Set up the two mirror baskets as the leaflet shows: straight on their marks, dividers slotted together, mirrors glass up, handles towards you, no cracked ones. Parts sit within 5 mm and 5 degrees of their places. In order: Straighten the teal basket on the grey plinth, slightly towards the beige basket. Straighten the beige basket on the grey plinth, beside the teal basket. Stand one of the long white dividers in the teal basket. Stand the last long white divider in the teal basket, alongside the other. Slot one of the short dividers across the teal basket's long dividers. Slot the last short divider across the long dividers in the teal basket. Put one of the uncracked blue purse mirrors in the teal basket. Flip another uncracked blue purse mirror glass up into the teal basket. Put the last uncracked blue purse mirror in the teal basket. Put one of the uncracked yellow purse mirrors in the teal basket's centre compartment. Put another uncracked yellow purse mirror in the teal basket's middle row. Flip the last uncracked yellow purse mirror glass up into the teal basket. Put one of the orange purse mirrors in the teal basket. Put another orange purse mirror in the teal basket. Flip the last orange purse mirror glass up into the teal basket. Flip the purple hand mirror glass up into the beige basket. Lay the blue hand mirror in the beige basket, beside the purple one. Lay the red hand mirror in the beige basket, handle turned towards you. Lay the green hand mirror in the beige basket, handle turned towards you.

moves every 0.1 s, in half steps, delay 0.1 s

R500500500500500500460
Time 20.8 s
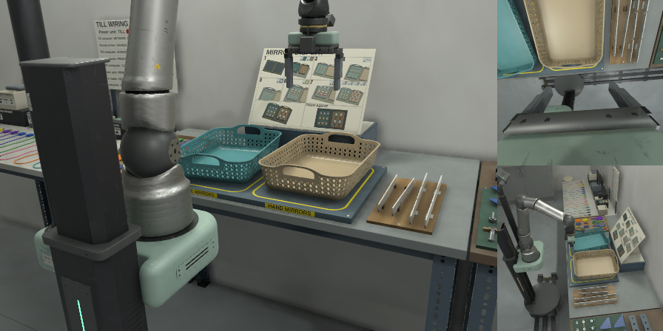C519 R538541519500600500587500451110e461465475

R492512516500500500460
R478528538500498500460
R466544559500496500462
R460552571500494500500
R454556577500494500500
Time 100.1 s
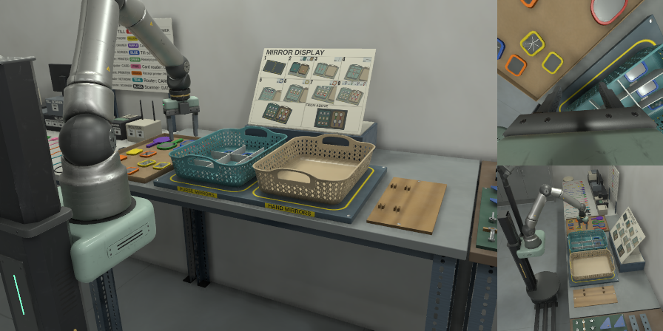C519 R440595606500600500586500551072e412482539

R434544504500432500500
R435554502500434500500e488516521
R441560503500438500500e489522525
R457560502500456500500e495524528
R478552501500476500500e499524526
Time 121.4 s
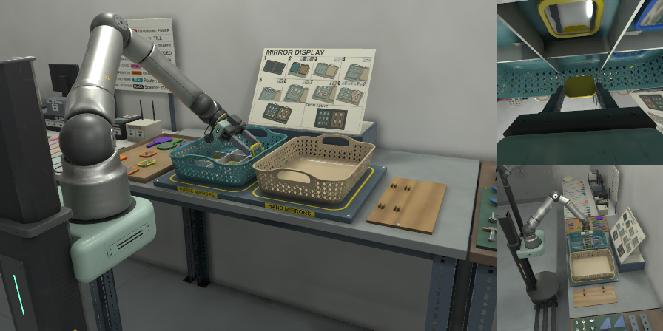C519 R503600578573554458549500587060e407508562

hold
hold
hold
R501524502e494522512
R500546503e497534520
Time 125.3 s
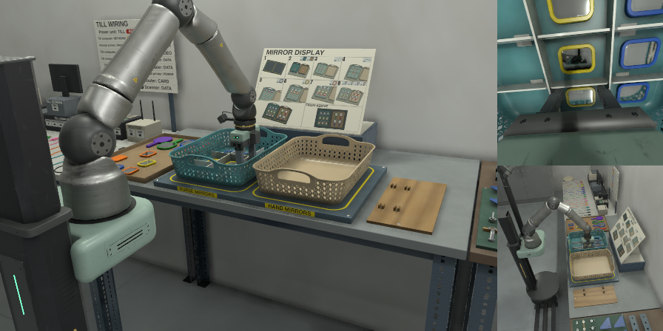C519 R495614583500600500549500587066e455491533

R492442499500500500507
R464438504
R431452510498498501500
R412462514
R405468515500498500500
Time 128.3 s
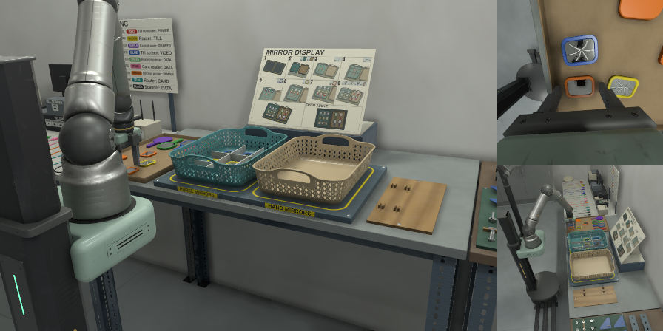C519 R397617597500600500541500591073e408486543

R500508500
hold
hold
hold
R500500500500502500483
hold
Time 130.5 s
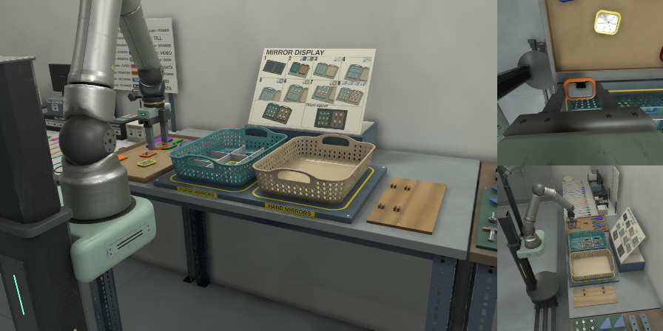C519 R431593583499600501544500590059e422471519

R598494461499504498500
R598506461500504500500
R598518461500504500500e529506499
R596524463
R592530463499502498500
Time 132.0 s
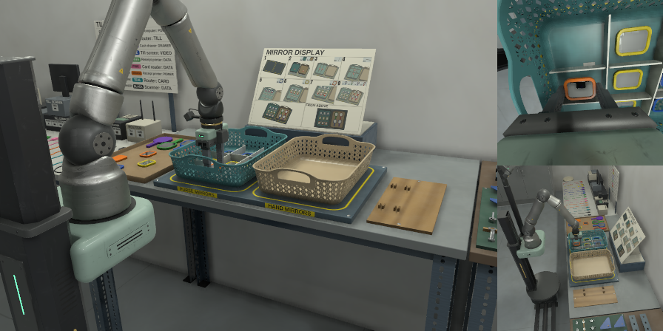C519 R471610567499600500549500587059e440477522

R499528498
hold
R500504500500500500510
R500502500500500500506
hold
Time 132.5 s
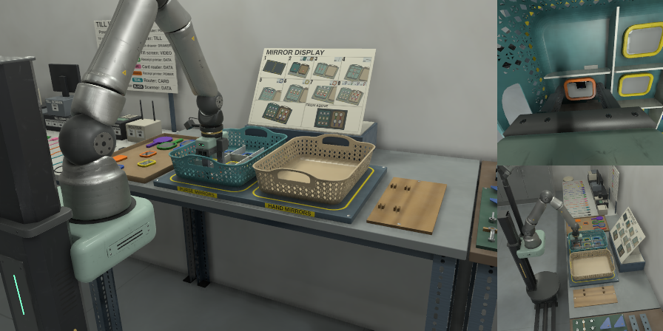C519 R470615567500600500549500587069e443480526

hold
hold
hold
R500468500
R495436506500500500507
R475432528
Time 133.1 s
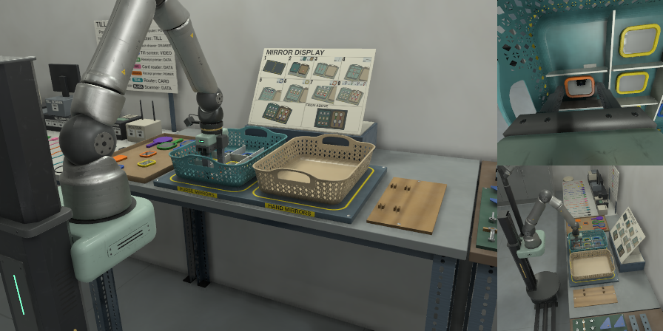C519 R470610567500600500549500587065e442479524

R456442552
R442452564
R436458568
R435464574
R433470575
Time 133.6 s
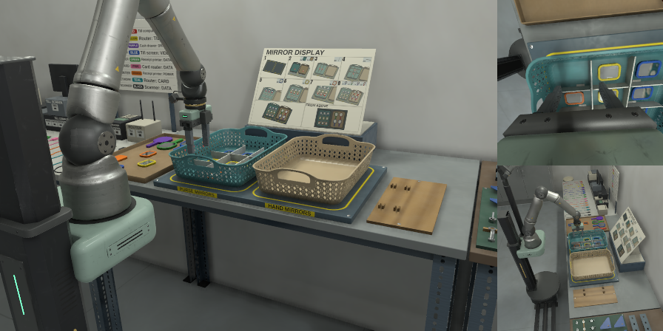C519 R456595583500600500549500587072e432474522

R432482574
R432498574e474518543
R432514576e474526553
R432522576
R432528574
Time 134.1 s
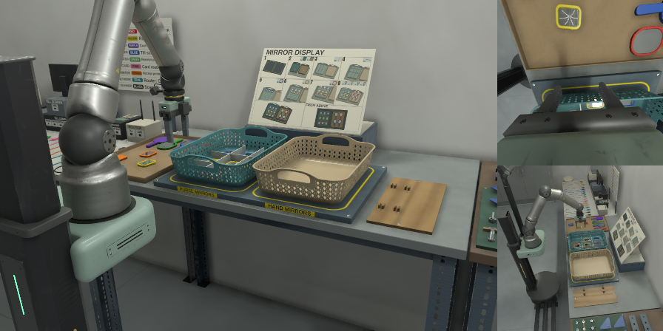C519 R435595606500600499549500587072e423481536

R432530574
R435530574
R435528574
R435528574503502500500
R432530574
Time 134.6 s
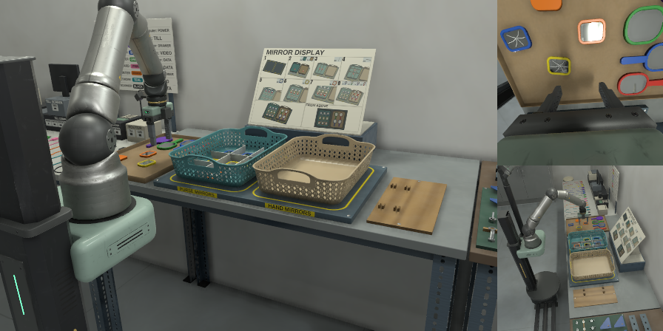C519 R417603627500600500549500587072e416494552

R432530574
R437532570500500500500
R456540549
R478544524
R494526509
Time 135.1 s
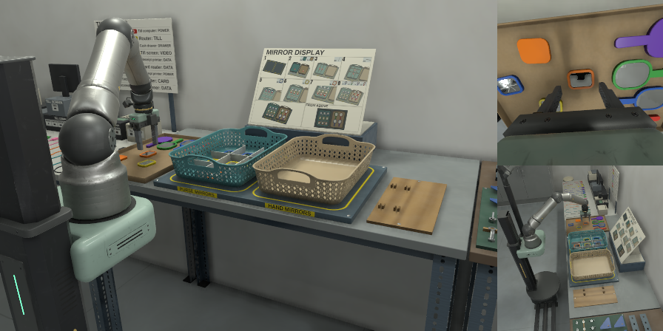C519 R403612642500600499550500587072e410508562

R500508503
hold
hold
hold
R500512500
R499522498500502500500
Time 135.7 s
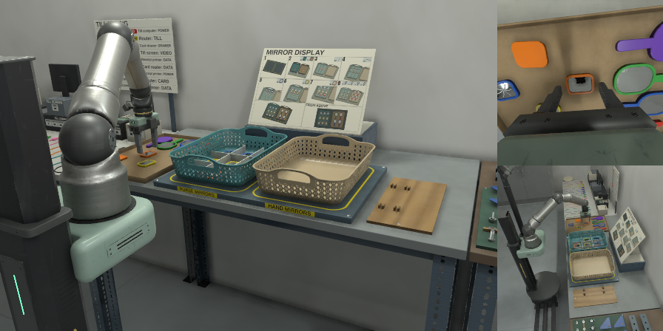C519 R403614642500600500550500587072e409511564

R499522498
R500516500
hold
R500502500
hold
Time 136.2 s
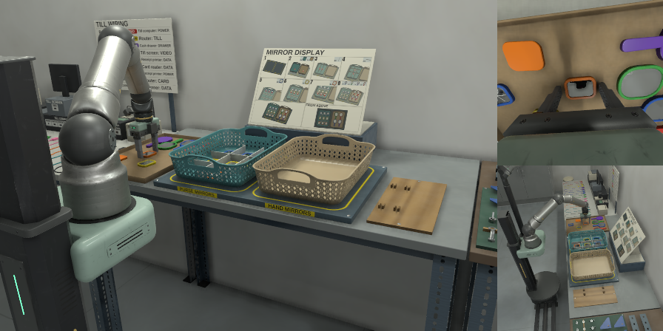C519 R403619642500600500550500586072e409513565

hold
R498500501500500500483
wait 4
R500500500500500500495
hold
hold
R503470498
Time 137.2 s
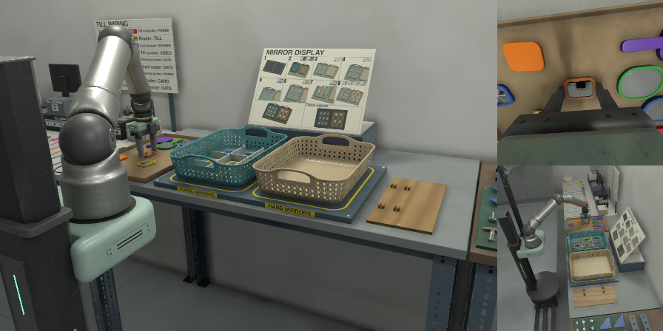C519 R403619642500600500550500586059e409513565

R510444490
R529442465
R547458439e519432454
R556464427
R557468425
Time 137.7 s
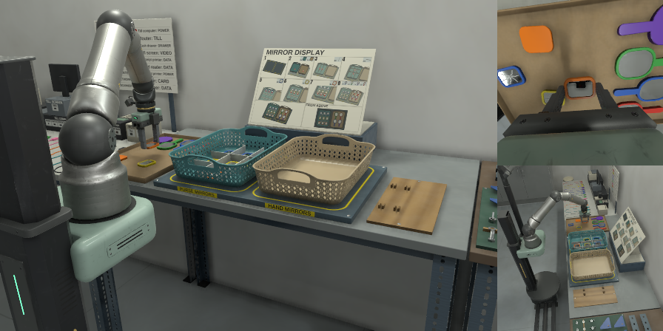C519 R410607633500600500550500586059e413497555

R559470425500498500500
R559470425
R559470425
R559470425497500500500
R559470425
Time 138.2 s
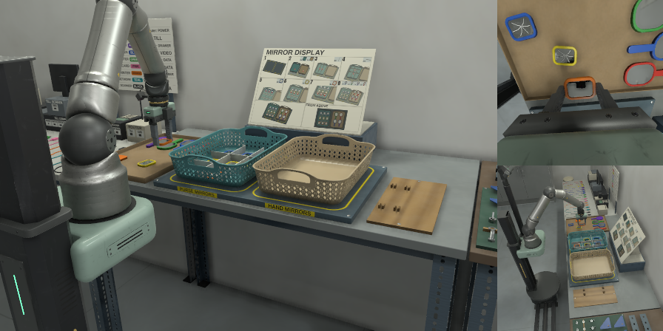C519 R425599614500600501550499587059e420485542

R559470425
R559474425
R560482422500498500500
R560494422
R559506425
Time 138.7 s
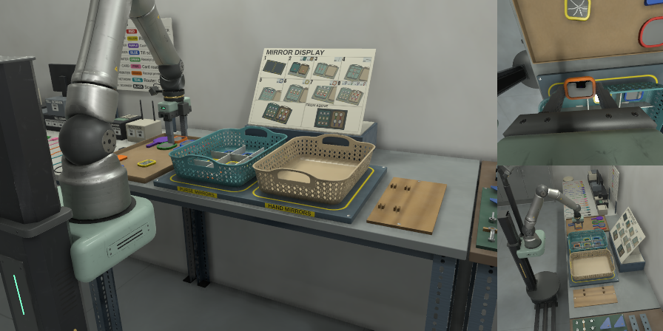C519 R442592592500600501549499587059e425474525

R552534435
R541558448
R523564471
R507552490
R502530499
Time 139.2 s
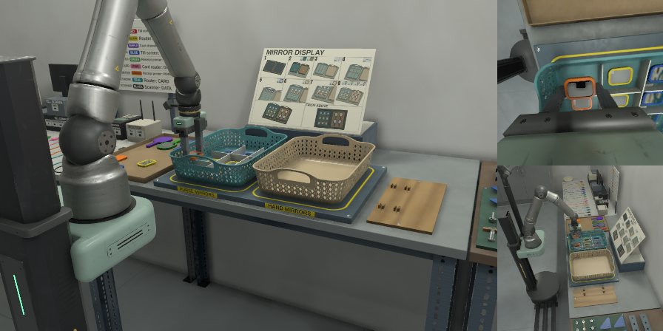C519 R454602577500600500549500587059e431474522

Re494504509
hold
hold
R500522500
R500544497
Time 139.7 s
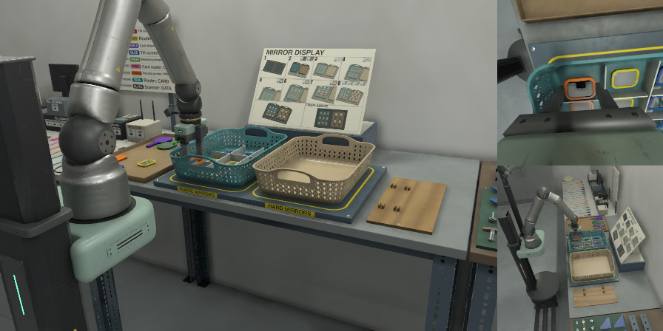C519 R454606576500600500549500587059e432476525

R502542499
R500526500
R500514500
R500504500498500501510
R500502500500500500506
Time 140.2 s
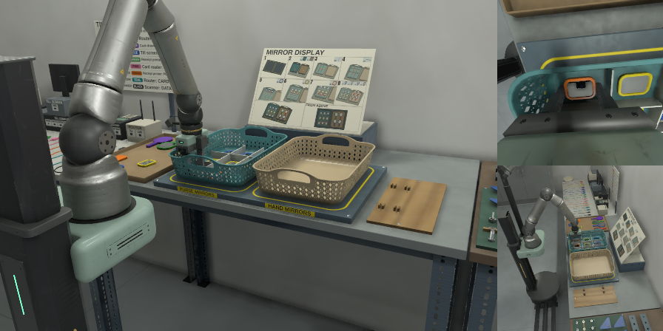C519 R454614576500600500549500587059e434480531

hold
hold
hold
hold
R500464500
R498430504500500500507
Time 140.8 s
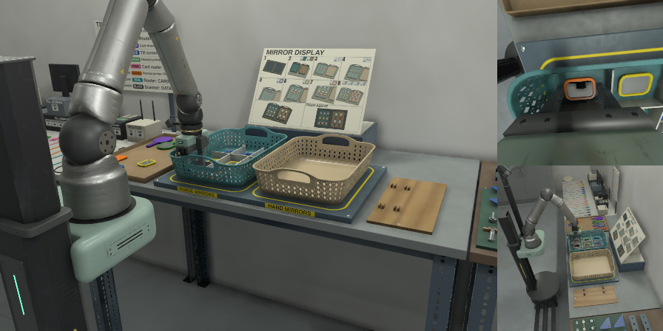C519 R454614576500600500549500587065e434479529

R484412512502500503500
R464412526503500508500
R442434542504500512500
R422464556507500517500
R412490566510502517500
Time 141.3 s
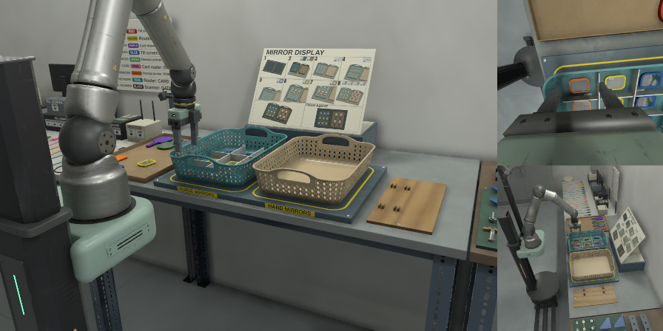C519 R447594582495600503549500587072e428472519

R409506565510502517500
R407520567511500519500
R409524565511500519500
R411524564511502519500
R412524566511502519500e502530548
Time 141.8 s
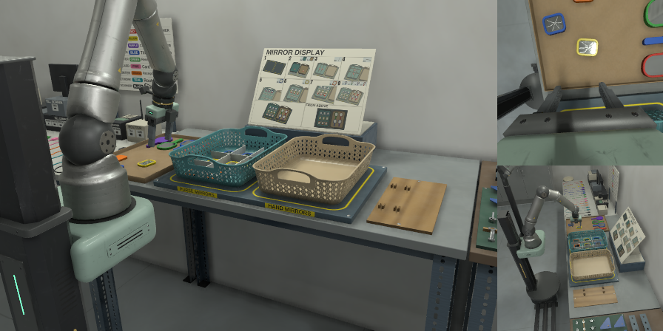C519 R422595600478597512550500587072e428476527

R412526566511502519500
R409526565511502519500
R412524566511502519500
R412524566513502518500
R411524564513502518500
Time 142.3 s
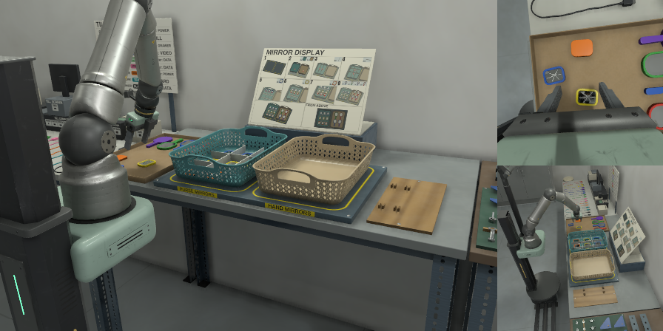C519 R397602618462590522551501586072e429486541

R416526561510502517500
R441536545508500511500
R469542525506500508500
R488528511
hold
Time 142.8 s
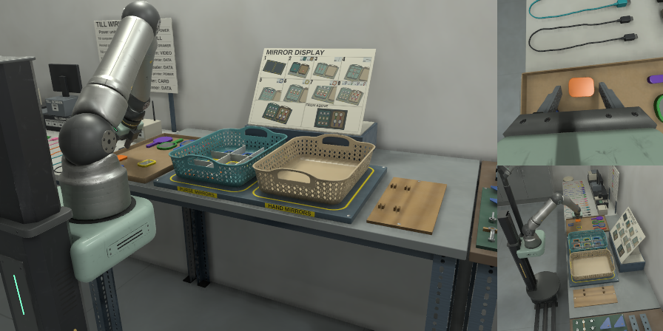C519 R378612632451582529552501586072e432501555

hold
hold
hold
hold
R502504499508500511500
R502506499514502522500
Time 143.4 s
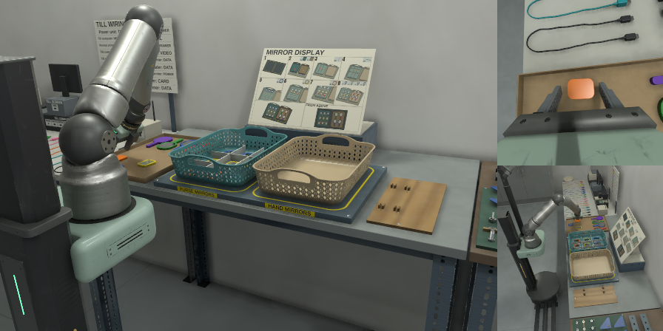C519 R378612632451582529552501586072e432501555

R506508498517502527500
R502510499517502527500
R504516502511502519500
R503520500
R497514500
